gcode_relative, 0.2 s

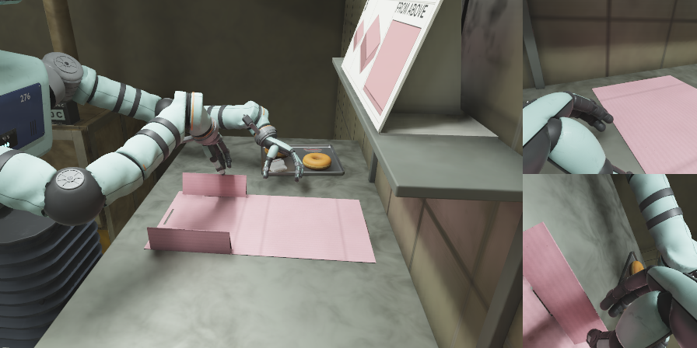R 544 104 935, 34 -1 -94, 1 100 -1, 25, tips 13 22 103, 18 58 105, 4 60 105. L 685 159 895, -3 -73 -69, -100 5 -1, 67, tips 13 0 105, 18 -80 105, 3 -80 105. Base. Camera 718 -738 1327, -8 90 -43, 100 9 0

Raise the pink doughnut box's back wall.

T1 G91 G1 X3.9 Y11.5 Z-0.8 A-0.1 B-1.3 C0.1 S33.3
T2 G91 G1 X6.7 Y-6.3 Z-10.8 A-3.4 B0.8 C1.8 S67.3
